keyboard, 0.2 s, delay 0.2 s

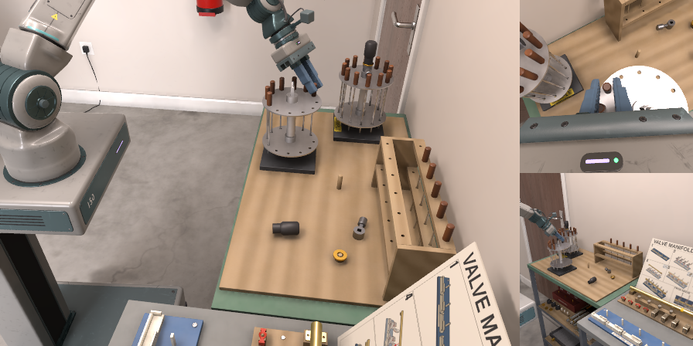R 132 487 970, 54 76 -35, -54 0 -84, 19. Camera 691, 0 61 79, 100 0 0

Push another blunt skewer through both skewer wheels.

> d1 r34 s1
